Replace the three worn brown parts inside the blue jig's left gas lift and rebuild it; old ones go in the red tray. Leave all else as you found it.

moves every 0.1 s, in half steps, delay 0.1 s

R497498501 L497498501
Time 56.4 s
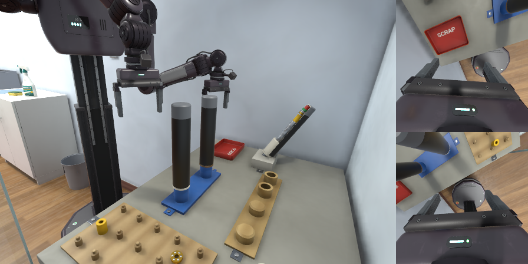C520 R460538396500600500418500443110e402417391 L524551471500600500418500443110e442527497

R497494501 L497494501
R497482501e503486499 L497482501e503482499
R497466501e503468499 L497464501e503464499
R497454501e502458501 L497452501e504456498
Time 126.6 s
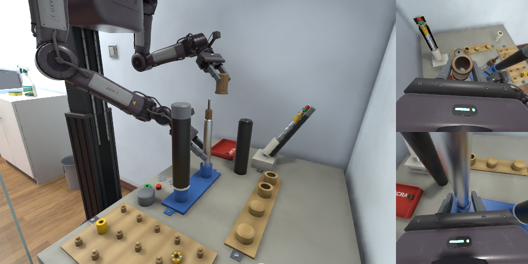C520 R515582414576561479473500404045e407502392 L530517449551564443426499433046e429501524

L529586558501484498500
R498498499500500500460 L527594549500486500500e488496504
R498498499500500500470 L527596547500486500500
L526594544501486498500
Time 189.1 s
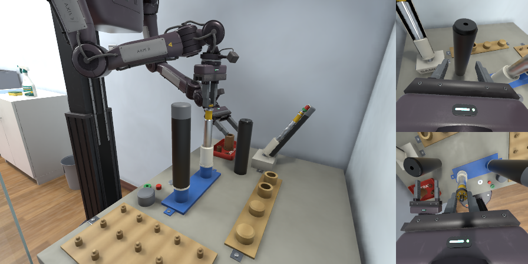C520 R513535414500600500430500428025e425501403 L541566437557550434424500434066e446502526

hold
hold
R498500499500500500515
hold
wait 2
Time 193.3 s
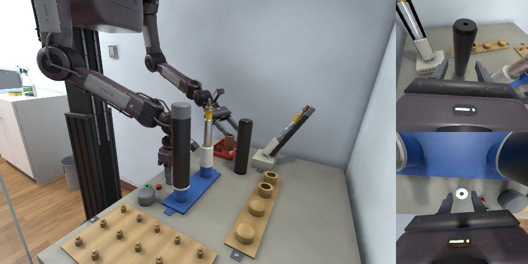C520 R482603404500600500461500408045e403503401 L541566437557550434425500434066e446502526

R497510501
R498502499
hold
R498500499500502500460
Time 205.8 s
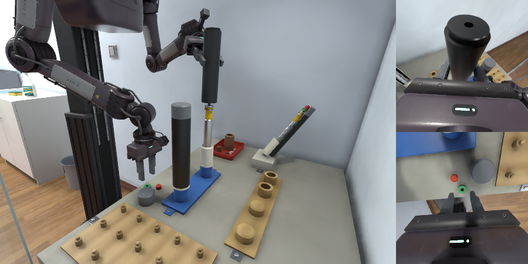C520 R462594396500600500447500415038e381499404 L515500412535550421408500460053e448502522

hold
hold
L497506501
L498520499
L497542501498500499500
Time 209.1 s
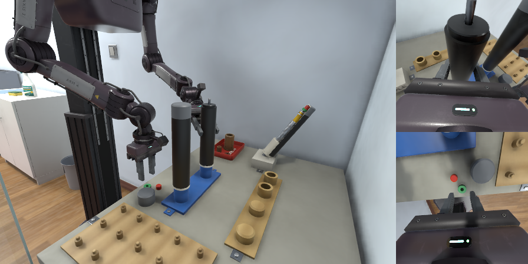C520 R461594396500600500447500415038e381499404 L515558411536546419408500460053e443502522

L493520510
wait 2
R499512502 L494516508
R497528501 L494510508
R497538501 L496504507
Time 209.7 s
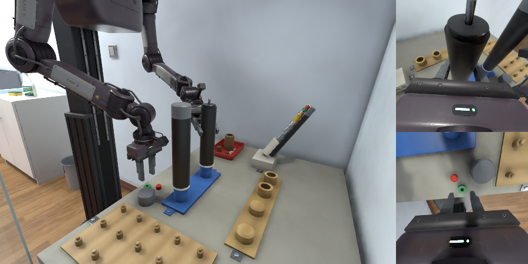C520 R461594396500600500447500415038e381499404 L515558411536546419408500460053e443502522

R499542502 L497504505508500503513
R499534502
R499522502 L496502507
R499510502
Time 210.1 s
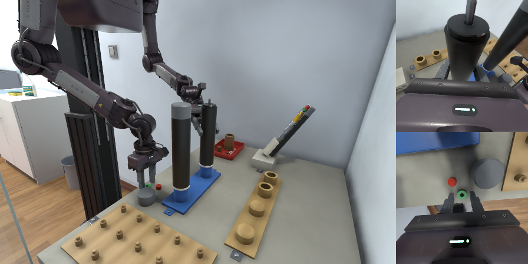C520 R461603396500600500447500415038e385500404 L515558411535548420408500460053e443502523

hold
hold
R498498499500500500462
hold
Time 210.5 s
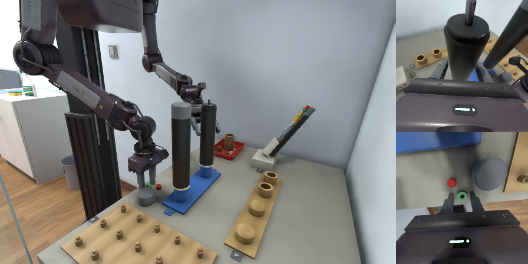C520 R461605396500600500447500415038e386500404 L514558412535549420408500460066e443502523

R499500502
hold
hold
hold
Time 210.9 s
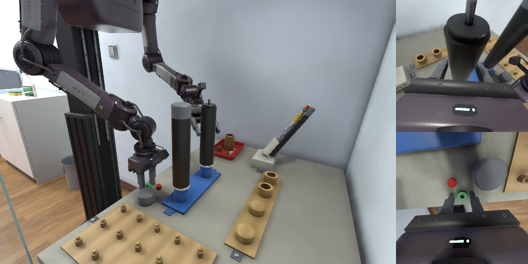C520 R461605396500600500447500415037e386500404 L514558412535550421408500460066e443502523

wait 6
L499500502
hold
L500500500
hold
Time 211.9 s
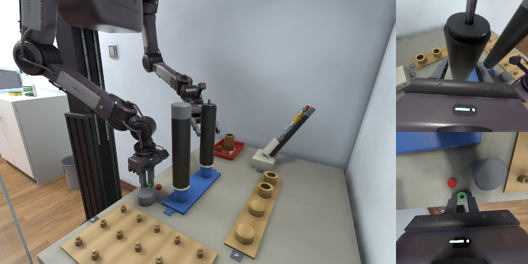C520 R461605396500600500447500415023e386500404 L515558412535550421408500460066e443502523

hold
R498486499 L492498512
R500468500 L488498525
R499444502 L479500546e475494534
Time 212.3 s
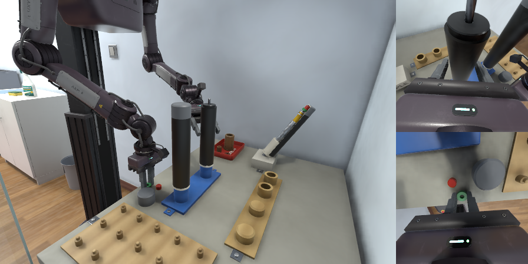C520 R461603396500600500447500415023e385500404 L514559413535550421408500460066e443502523

R504422505499500497500 L474498564500498500540e466490547
R511410509498500496500 L478502577502492501540e460486553
R517404514496500495500 L488504579502484501540
R526402515496500492500 L504508573503474502540
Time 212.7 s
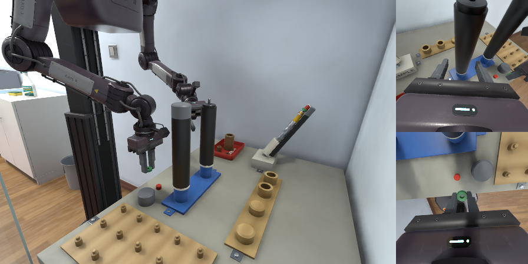C520 R463585397502600499447500415023e379498404 L509559428538551423410500456066e435500533

R529404517494500491500 L514510562505470503540
R529404517494500491500 L517512557505468503500
R529404517496500492500 L518510555505468503500
R529404517496500492500 L515508549505472503500
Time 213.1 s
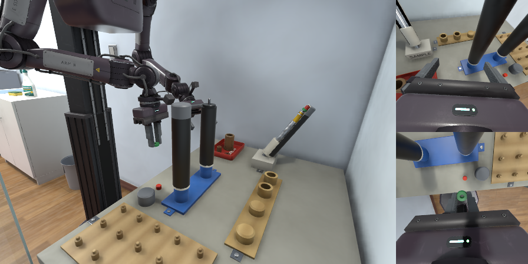C520 R470563401509599495447500415023e375496397 L512561442553555435423499437110e426497537

R529402517494498491500 L511506541503478502500
R529404517494500491500 L506506528503484502500
R531404518496500492500 L504502515502490501500
R540410519496500495500 L501500506
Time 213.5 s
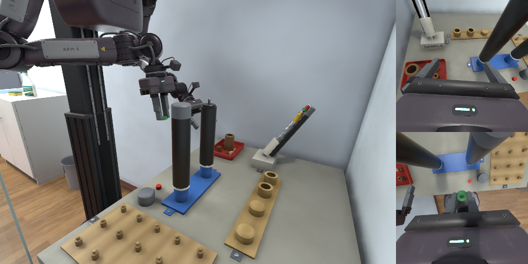C520 R477542405516598490447500415023e381497386 L514563450561557445433500426110e420496537

R552418520
R568438521504500505500 L499500502
R582460521508498510500
R591476522508498513500
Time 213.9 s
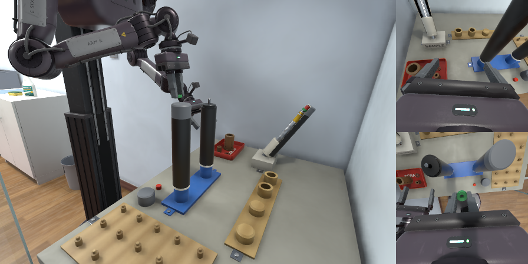C520 R490526409514599491447500415023e398501387 L515563450561557446434500425110e420496536

R590488520509500516500
R581494516510500514500
R566496513509500511500
R538504508506500506500
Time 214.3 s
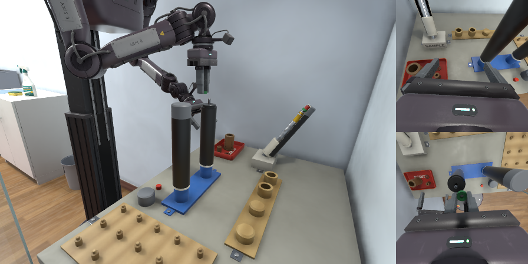C520 R508523413504600497448500415023e422502400 L515563450561557446434500425110e420496536

R515512503502500504500
R503508499
R498502499
hold
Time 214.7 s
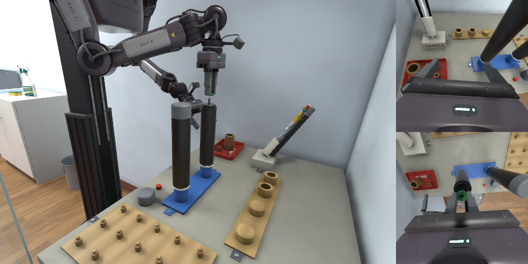C520 R514525415499600500448500415023e429500403 L515563450561557446434500425110e419496537

hold
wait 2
R497498498
L498498499
hold
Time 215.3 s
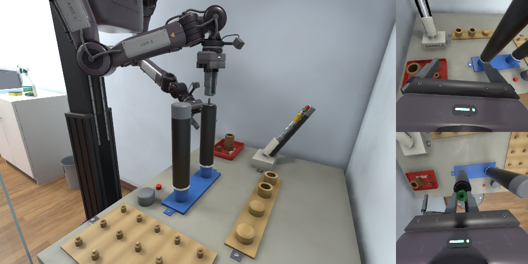C520 R514525415500600500448500415023e429500403 L515563450561557446434500425110e419496537

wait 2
R496504499
R496510499
R497514498
R497516498
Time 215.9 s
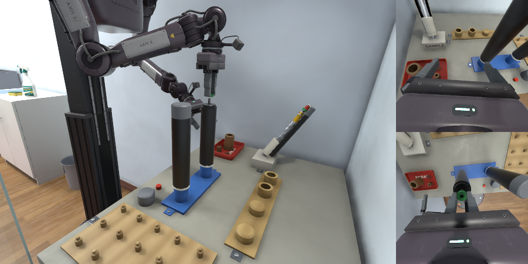C520 R513526415500600500448500415023e428500403 L515563450561557446434500425110e420496537

R497518501
R497520501
R498520499
R498514499
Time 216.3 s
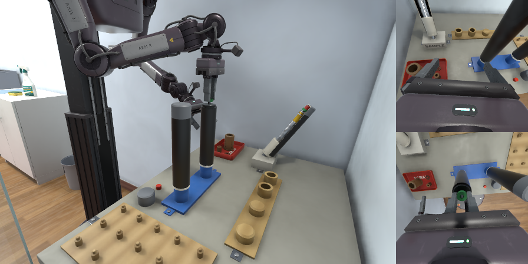C520 R513531414499600500448500415023e427501403 L515563450561557446434500425110e420496536

R497508501
hold
hold
L498498499
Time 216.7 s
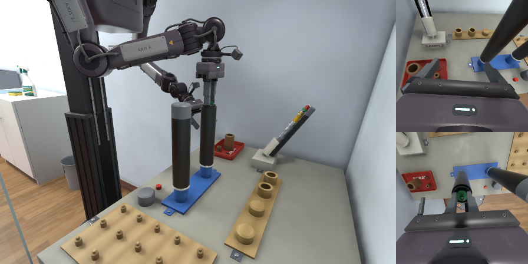C520 R513533414500600500448500415023e427501403 L515563450561557446434500425110e420496537

R498502499500500500515
hold
hold
hold
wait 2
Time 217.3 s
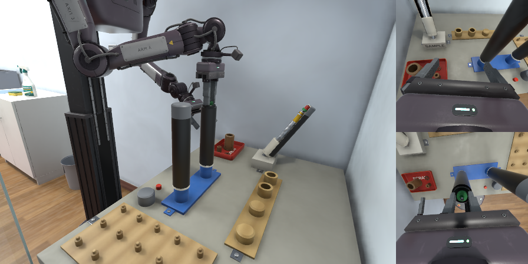C520 R513533414500600500448500415030e427501403 L515563450561557446434500425110e420496536

R496496499
R496486499
R497472501501500498494
R496454499
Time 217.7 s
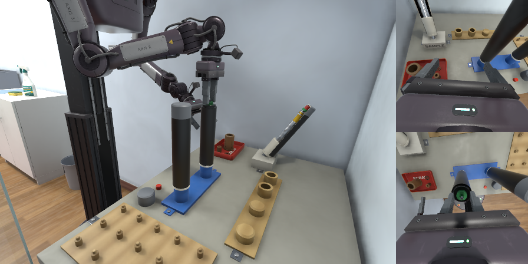C520 R513531414500600500448500415038e427501403 L515563450561557446434500425110e419496537

R488446497498500499500
R464462493494500494500
R438486488493500488500
R416502482491500484500
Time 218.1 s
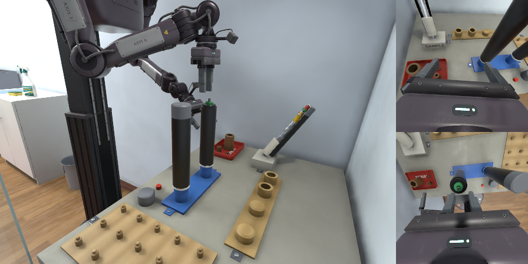C520 R508522413504600498448500415032e425501401 L515563450561557446434500425110e420496537

R404508482489500483500
R405520480490500486500
R414536478493500488500
R431560478
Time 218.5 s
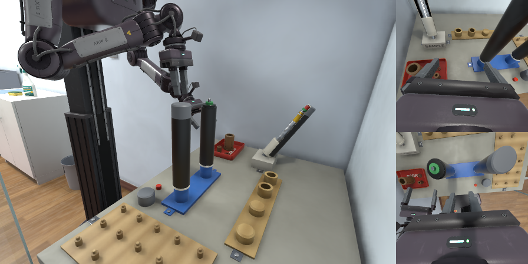C520 R488526409516598491448500415032e402502389 L514563450561557446434500425110e420496537

R451578477499500502500 L500500500
R468590479503500507500
R477596480506500509500
R481598482507500512500
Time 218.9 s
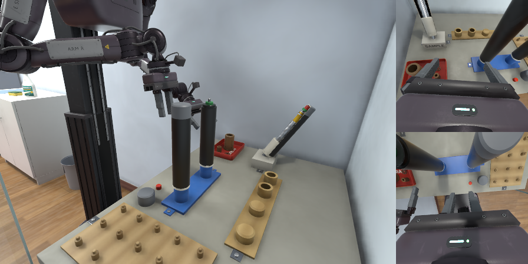C520 R478544403514599492448500415032e384498387 L515563450561557446434500425110e420496536

R482598481505500511500
R481598478506500509500
R481596478506500509500
R482594481506500509500
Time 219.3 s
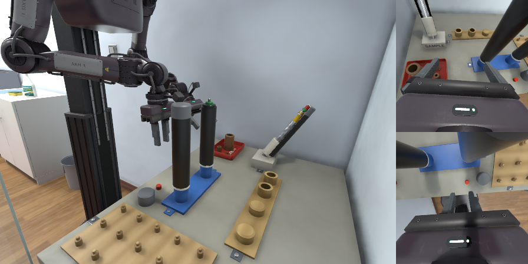C520 R474566399506600497448500415032e381499400 L515563450561557446434500425110e420496536

R485592483504500508500
R488584489e525506502
R494570494501500503500e523506494
R496548495
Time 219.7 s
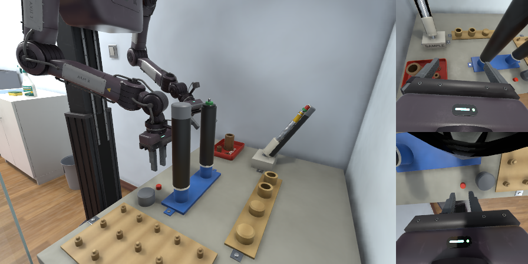C520 R472586396500600500448500414032e386500406 L515563450561557446434500425110e420496536

R498528499
hold
R499502502
hold
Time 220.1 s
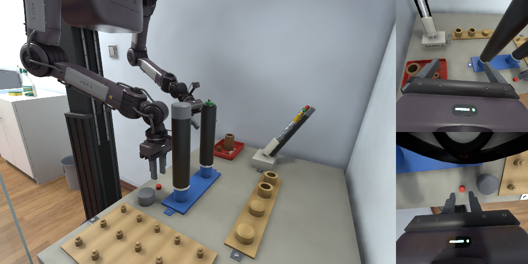C520 R472592395500600500448500415032e389501405 L515563450561557446434500425110e420496536

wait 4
R500498500
hold
R499498502
hold
hold
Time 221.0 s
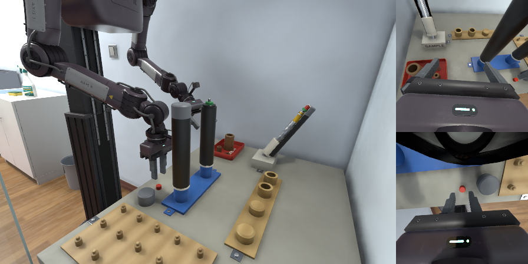C520 R472592395500600500448500415032e389501405 L515563450561557446434500425110e420496536

R497508501
R494520501
R496532499
R497540501
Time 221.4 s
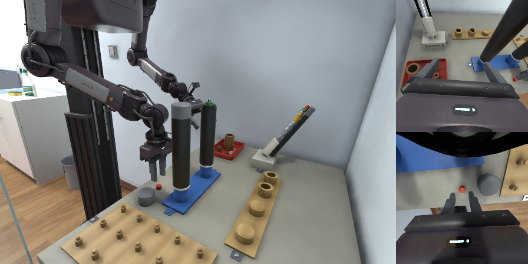C520 R471595395500600500448500415032e390501405 L515563450561557446434500425110e420496536

R497538501
R499532502
R500522500
R497514501
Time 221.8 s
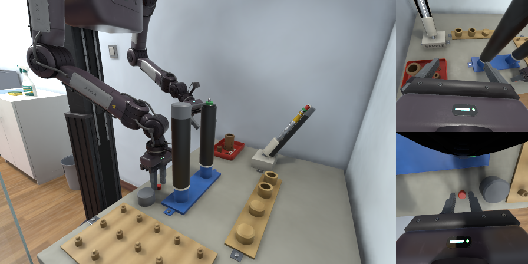C520 R471603396500600500448500415032e394502405 L515563450561557446434500425110e420496536

R497506501
hold
hold
R500500500500500500468
hold
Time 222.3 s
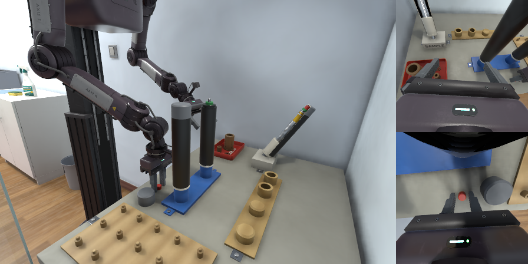C520 R471605395500600500448500415032e395502405 L515563450561557446434500425110e420496536

hold
hold
hold
R497498501
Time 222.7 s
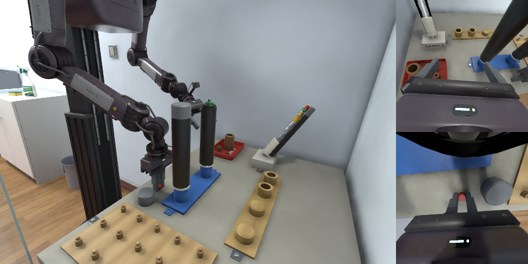C520 R471605395500600500448500415018e395502405 L515563450561557446434500425110e420496536

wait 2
R498484499
R500466500
R501438503
R501414506499500497500
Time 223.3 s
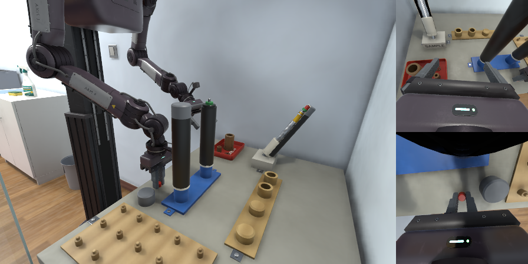C520 R471601395500600500448500415018e393502405 L515563450561557446434500425110e420496536

R505400511497500493500
R512394515496500492500
R514392519496500492500
R515392520494500491500
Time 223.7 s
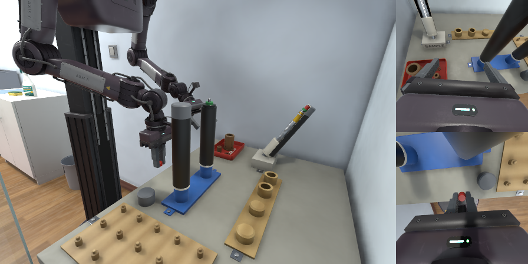C520 R473583397504600498448500414018e384500404 L515563450561557446434500425110e420496536

R517394521494500491500
R517394521494500491500
R515392520494500491500
R515394520494500491500
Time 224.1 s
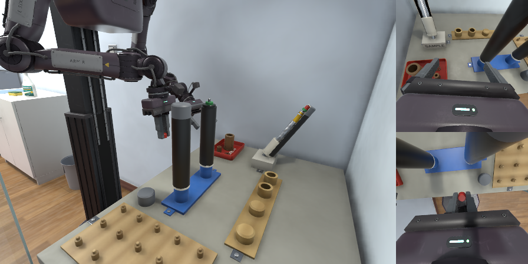C520 R477556402511599493448500414018e381498394 L515563450561557446434500425110e420496536

R522396522496500492500
R532400521496500495500
R552416523500500500500
R575438524504500508500
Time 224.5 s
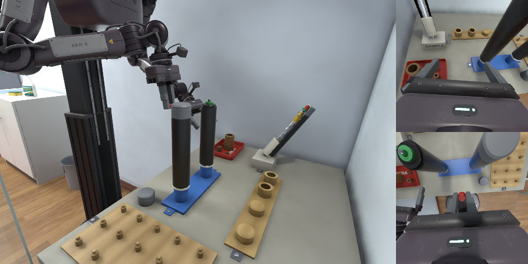C520 R482533407517598489448500414018e390498382 L515563450561557446434500425110e420496536

R593464523508500513500
R598482522511500517500
R589490518511500517500
R574494516510500514500
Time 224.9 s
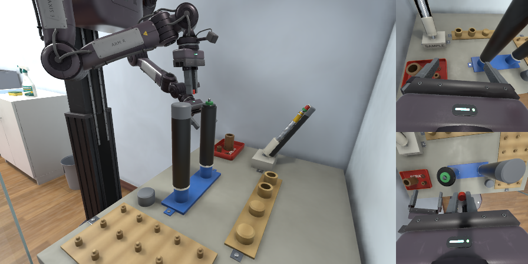C520 R502524412508600495448500415018e416502395 L515563450561557446434500425110e420496536

R544504510507500507500
R519512503503500502500
R504510501
hold
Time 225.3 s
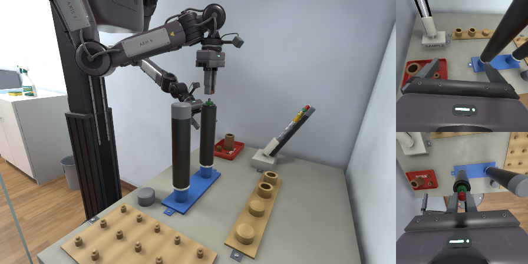C520 R513525415500600500448500414018e429500402 L515563450561557446434500425110e419496536

hold
hold
R497508498
R497514498
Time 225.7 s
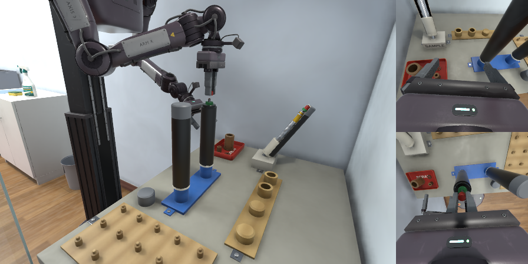C520 R514525415500600500448500414018e429500402 L515563450561557446434500425110e420496536

R497518498
R496518499
R496518499
R497522501
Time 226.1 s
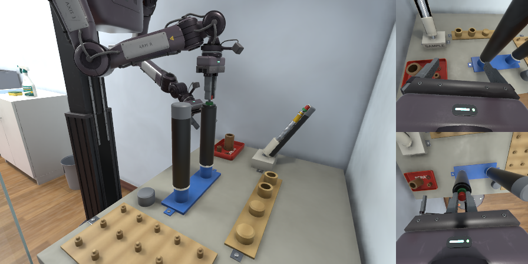C520 R513528414500600500448500414018e428500402 L515563450561557446434500425110e420496536

R497522501
R494530501
R494538501
R496546499
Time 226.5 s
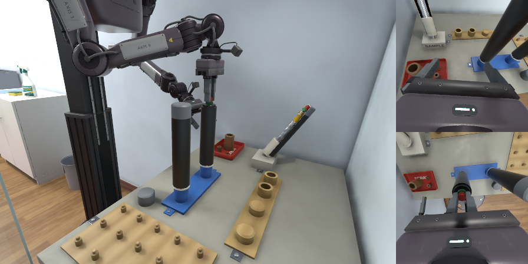C520 R513530415501600500448500414018e427500402 L514563450562557446434500425110e420496536

hold
hold
R494540498
R494534498
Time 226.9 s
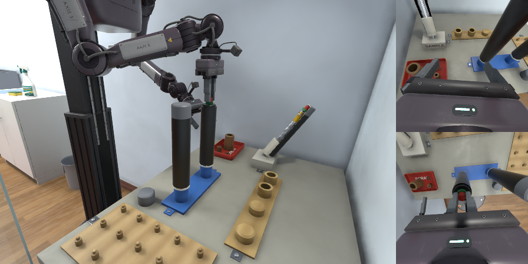C520 R513530415502600500448501415018e427500402 L514563450562557446434500425110e420496536

R497528498
R497524498
R496522499
hold
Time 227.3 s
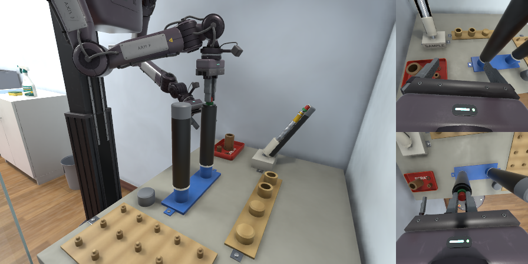C520 R514530415501600500448500414018e428500402 L515563450561557446434500425110e420496536

hold
R494512498
R497504498
R498494499
R497488501
